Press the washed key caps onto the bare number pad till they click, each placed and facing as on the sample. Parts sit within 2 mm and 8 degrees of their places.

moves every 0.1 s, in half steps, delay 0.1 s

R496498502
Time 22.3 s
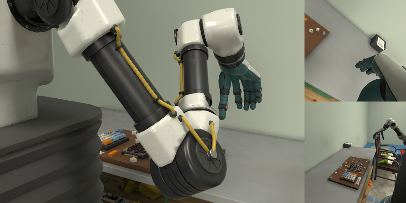C513 R545558480500600500557500582096t515488623i521606624m504606625r487607622l472604602e511560402

R496492502
R498476503e505476493
R499458502e502458494
R499446502e499446494
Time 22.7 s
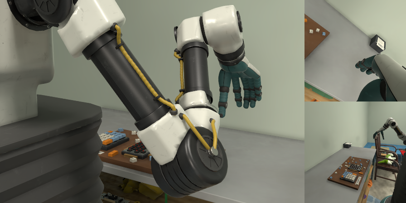C513 R546554480500600500557500582096t515488623i521606624m504606625r487607622l472604602e512557403

R496452502e496450495
R496462502e495458494
R498478503e499472492
hold
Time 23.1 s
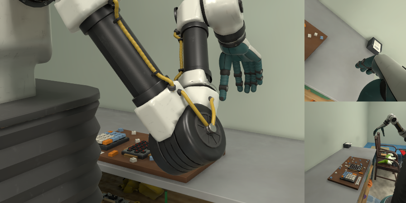C513 R545546480500600500557500582096t515488623i521606624m504606625r487607622l472604602e511549403

hold
hold
hold
hold
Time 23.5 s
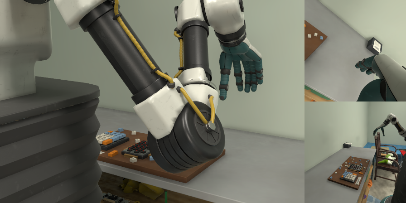C513 R546546480500600500557500582096t515488623i521606624m504606625r487607622l472604602e510549403

R496496502
Ri499500500m500490500r500497501
Ri497500500m500466493r500476499l501488505
Ri495500500m501445471r501442481l505457504
Ri495500500m502450457r502440455l507437481
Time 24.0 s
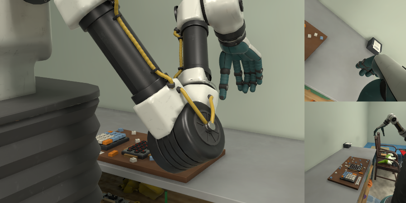C513 R545546480500600500557500582085t515488623i518605624m505571617r487579620l473589608e510549403

Rm502472461r502461450l505449456
Rm501492479l503477457
Rm501498492r501499488
Rm500500494l500501492
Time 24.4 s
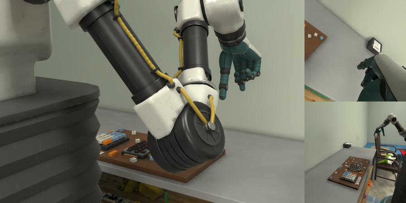C513 R545546480500600500557500582072t515488623i515605624m506544579r489540571l479538564e510549403

Rr501500498l500501497
Rm500500497r500500498l500501497
Rr500500496
hold
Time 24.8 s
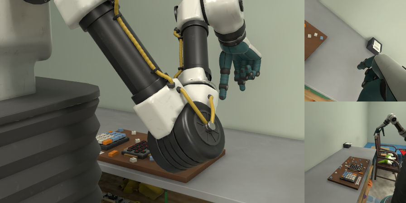C513 R545546480500600500557500582072t515488623i515605624m506544574r490540567l478540560e510549403

B501500505
B503501514
B505501526
B507502538
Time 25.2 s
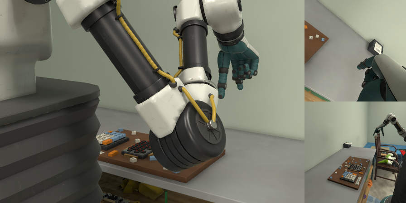C513 R544546485500600500553500585072t515488623i515605624m506544574r490540566l478540560e512549407

B509503550
B511503559
B512504567
B513504572
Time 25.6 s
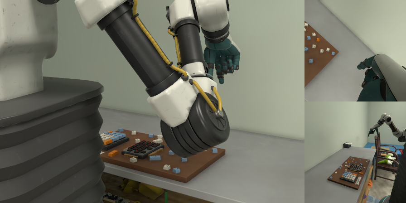C513 R535546509500600500538500592072t515488623i515605624m506544574r490540566l478540560e517549427

B514504576
B514505578
B514505579
B514504576
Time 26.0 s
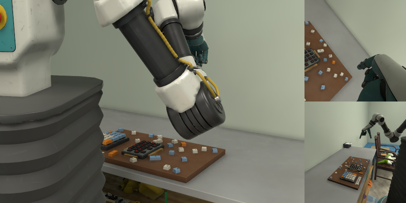C513 R518546539500600500516500599072t515488623i515605624m506544574r490540566l478540560e518549455

B513504572
B512504566
B511504560
B509503550
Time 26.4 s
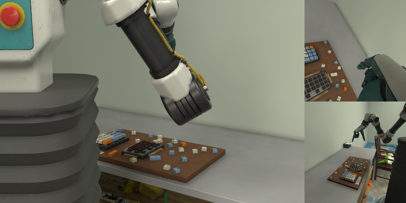C513 R497546561500600500496500600072t515488623i515605624m506544574r490540566l478540560e515549478

B507502539
B505501528
B503501515
hold
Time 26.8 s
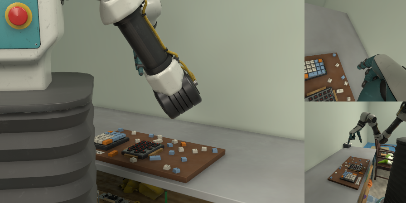C513 R486546569500600500487500599072t515488623i515605624m506544574r490540566l478540560e512549488

hold
hold
hold
hold
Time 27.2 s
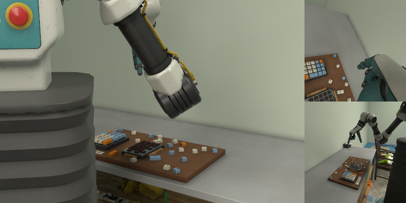C513 R486546569500600500487500599072t515488623i515605624m506544574r490540566l478540560e512549488

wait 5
R497500500
R503512500500504500500
R510528500499508502500
R518546498499512502500
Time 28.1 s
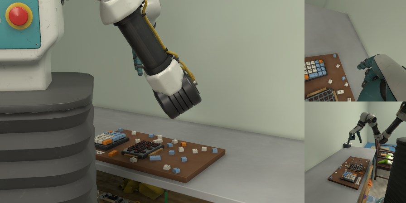C513 R487548569500600500489500599072t515488623i515605624m506544574r490540566l478540560e513549486

R527562497499516502500
R535576492499520502500
R542586485502520501500
R546590479503518500500
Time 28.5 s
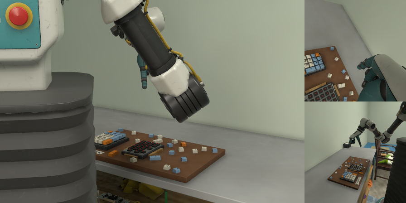C513 R493561568498600499500501600072t515488623i515605624m506544574r490540566l478540560e518549474

R549590471501516498500
R547586464501514498500
R543580462501510498500
R536566462500506497500
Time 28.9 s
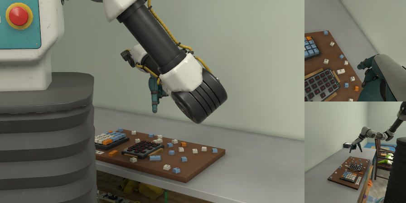C513 R503579562498600500511500599072t515488623i515605624m506544574r490540566l478540560e525543460

R530552467500504497500
R521538473
R511522484501502498500
hold
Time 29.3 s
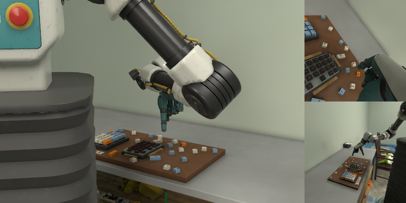C513 R509589555500600500513500599072t515488623i515605624m506544574r490540566l478540560e528539453

hold
hold
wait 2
R496496502
R495496504
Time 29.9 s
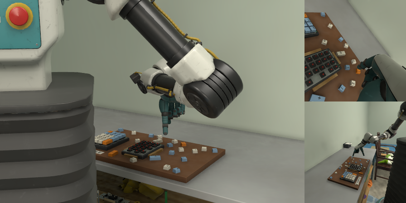C513 R510590555500600500514500599072t515488623i515605624m506544574r490540566l478540560e528539453

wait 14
R497498500
hold
hold
R504514498500496500500t500505502i500490502
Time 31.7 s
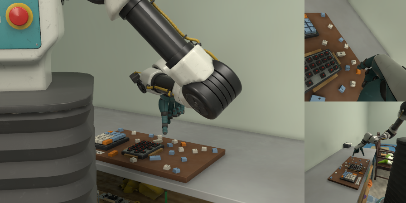C513 R509590555500600500514500599072t515488623i515605624m506544574r490540566l478540560e527540453

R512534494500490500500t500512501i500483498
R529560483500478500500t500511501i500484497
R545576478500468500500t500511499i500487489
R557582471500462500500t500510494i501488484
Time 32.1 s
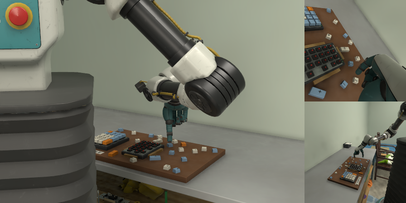C513 R514601552500600500500500600050t515500624i515586620m506544574r490540566l478540560e531536451

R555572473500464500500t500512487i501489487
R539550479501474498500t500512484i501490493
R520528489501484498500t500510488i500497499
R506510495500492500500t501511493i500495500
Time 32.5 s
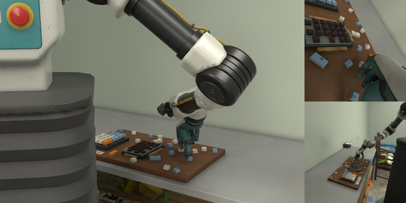C513 R523612548500600500481500598028t516515609i517573608m506544574r490540566l478540560e534532451

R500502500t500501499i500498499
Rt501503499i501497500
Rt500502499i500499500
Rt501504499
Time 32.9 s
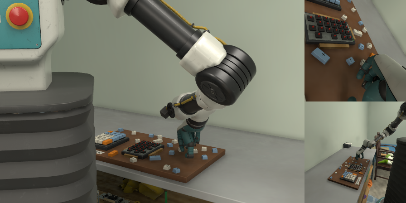C513 R523613548500600500480500598021t516521607i517570608m506544574r490540566l478540560e534532451

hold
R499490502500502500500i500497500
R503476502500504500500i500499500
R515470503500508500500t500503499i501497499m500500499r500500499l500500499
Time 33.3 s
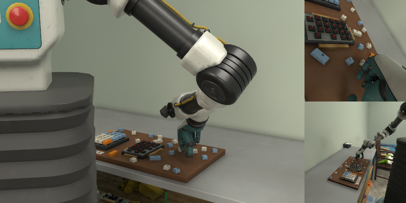C513 R524611548500600500481500598018t517523606i517568608m506544574r490540566l478540560e536530451

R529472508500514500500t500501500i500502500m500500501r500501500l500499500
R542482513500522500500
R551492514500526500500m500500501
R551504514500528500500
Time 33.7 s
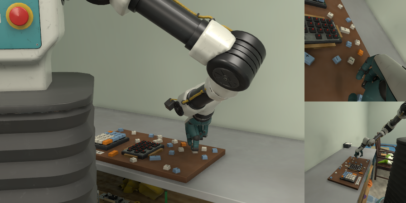C513 R532608550499600500494500600018t517524606i517570608m506544575r490541566l478539560e540524453

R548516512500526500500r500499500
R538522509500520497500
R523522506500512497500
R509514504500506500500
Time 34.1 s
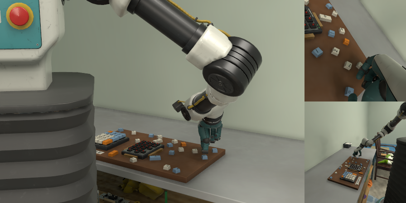C513 R540612552500600500508500600018t517524606i517570608m506544575r490540566l478539560e537529454

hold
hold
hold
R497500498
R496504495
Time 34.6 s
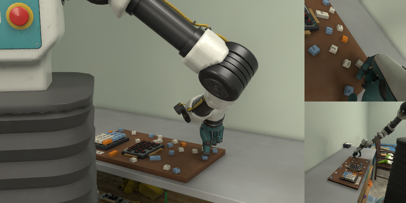C513 R540613552499600500509500600018t517524606i517570608m506544575r490540566l478539560e536531454

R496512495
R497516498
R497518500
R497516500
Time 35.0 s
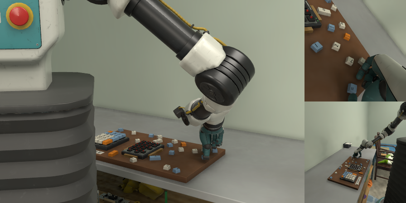C513 R540616551499600500509500600018t517524606i517570608m506544575r490540566l478539560e533534454

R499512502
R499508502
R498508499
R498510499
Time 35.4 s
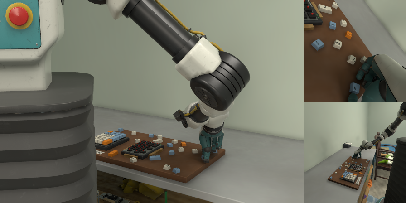C513 R540618551500600500509500600017t517524606i517570607m506544575r490540566l478539560e532536455

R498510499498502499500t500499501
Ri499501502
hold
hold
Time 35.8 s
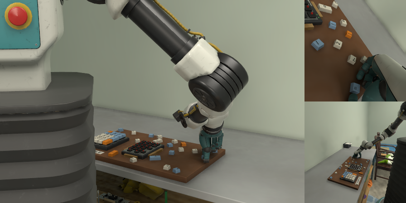C513 R540618551500600500509500600017t517524606i517569606m506544575r490540566l478539560e531536455

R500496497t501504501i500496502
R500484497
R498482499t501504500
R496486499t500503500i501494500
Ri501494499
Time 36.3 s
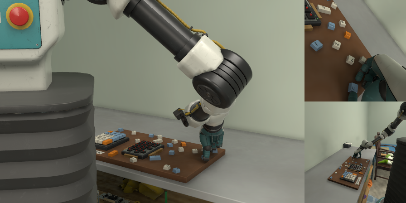C513 R540616551500600500509500600012t518528606i517566608m506544575r490540566l478539560e533534454

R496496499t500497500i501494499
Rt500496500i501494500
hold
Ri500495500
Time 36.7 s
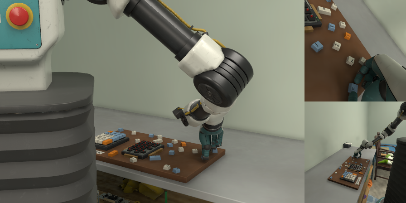C513 R540616551500600500509500600010t517526606i519558608m506544575r490540566l478539560e533534454

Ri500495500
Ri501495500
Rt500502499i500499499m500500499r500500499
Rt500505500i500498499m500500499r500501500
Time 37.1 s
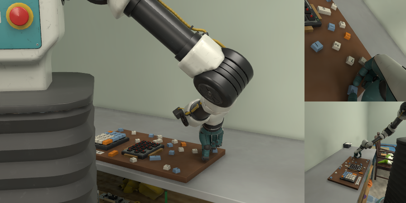C513 R540616551500600500509500600008t517525607i519553608m506544575r490540566l478539560e533534454

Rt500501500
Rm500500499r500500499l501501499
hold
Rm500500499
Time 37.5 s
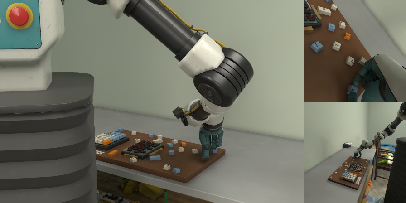C513 R540615551500600500509500600007t517526607i519553608m506544573r490540565l479539559e533533454

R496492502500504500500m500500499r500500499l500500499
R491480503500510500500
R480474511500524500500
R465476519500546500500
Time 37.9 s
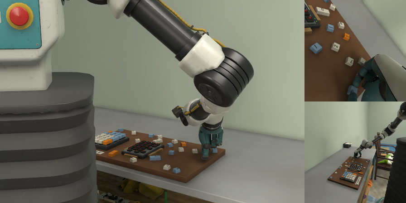C513 R539613551500600500514500599007t517526607i519553608m507544572r490540564l479539558e533533453

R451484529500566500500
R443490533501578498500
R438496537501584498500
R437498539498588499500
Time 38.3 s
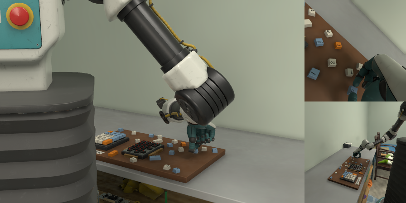C513 R530611557500600501556500583007t517526607i519553608m507544572r490540564l479539558e514551458

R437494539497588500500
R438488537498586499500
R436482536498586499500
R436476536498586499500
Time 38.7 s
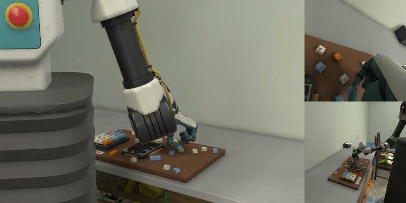C513 R518610564500600501593500537007t517526607i519553608m507544572r490540564l479539558e488562476

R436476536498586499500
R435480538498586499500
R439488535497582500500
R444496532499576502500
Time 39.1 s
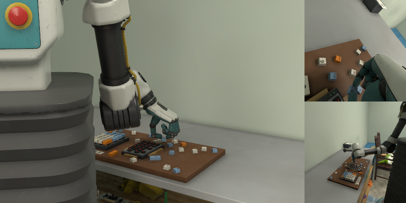C513 R506606571500600500598500479007t517526607i519553608m507544572r490540564l479539558e472557499

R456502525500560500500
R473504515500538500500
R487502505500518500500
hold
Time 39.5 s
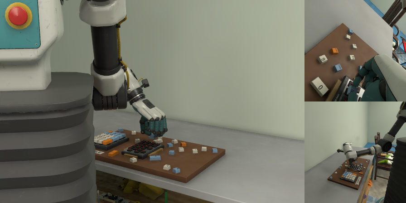C513 R499607576500600500584500446007t517526607i519553608m507544572r490540564l479539558e468551510

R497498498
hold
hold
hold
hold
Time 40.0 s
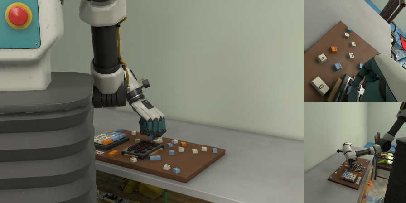C513 R498607576500600500583500445007t517526607i519553608m507544572r490540564l479539558e468551510

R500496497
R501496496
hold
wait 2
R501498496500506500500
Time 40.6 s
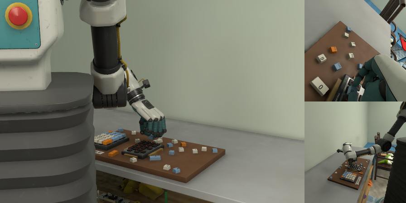C513 R498607575500600500583500445007t517526607i519553608m507544572r490540564l479539558e468551510

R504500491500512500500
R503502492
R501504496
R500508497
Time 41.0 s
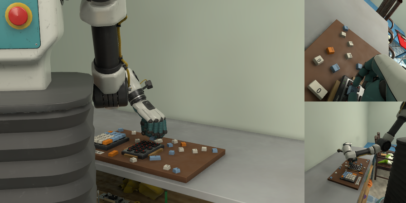C513 R499608575500600500580500441007t517526607i519553608m507544572r490540564l479539558e469551510

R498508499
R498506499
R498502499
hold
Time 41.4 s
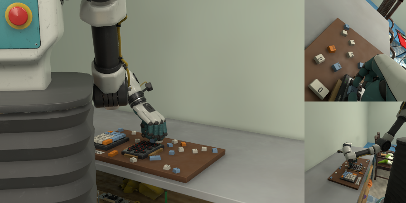C513 R499610575500600500580500441007t517526607i519553608m507544572r490540564l479539558e469551511

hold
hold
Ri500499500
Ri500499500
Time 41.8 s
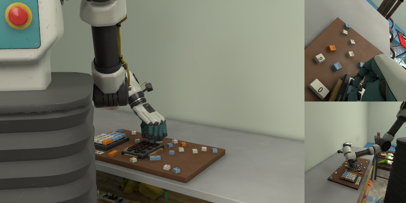C513 R499610575500600500580500441007t517526607i519553608m507544572r490540564l479539558e469551511

Rt500498500i500502500
Rt499495501i499505500
Rt499493500i498514499m500500501
Rt499498500i498513500r500500501l500500501
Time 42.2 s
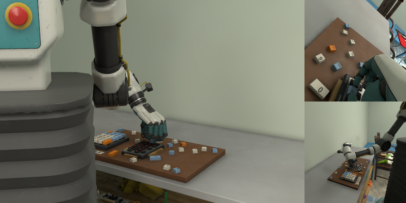C513 R499610575500600500581500441014t517521607i518558608m507544572r490540564l479539558e469551511

Rt500503499m500500502
Rt501506500i500503500r500500502
Rl500500501
R497492498
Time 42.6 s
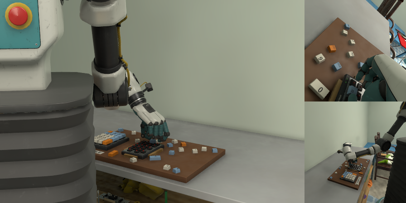C513 R499610575500600500581500441015t517525607i517567608m507544574r490540566l479539559e469551511

R497490498
R500486497
R500488497
hold
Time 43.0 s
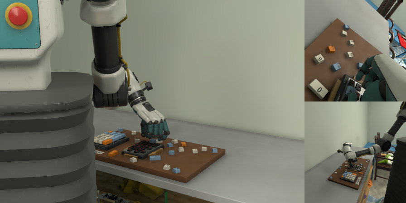C513 R499609575500600500580500441014t518526607i518567608m507544574r490540566l478539560e469551510

hold
hold
R505496493498500496500
R508498489494500491500
R509500487494500491500
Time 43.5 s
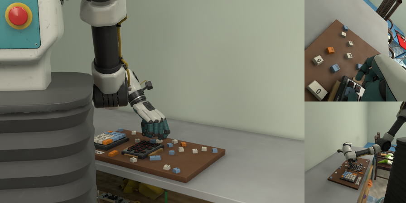C513 R500609574502600498580497441014t518526607i518567608m507544574r490540566l478539560e469551511

R504502491496500495500
R502506494
R500512497
R500514497
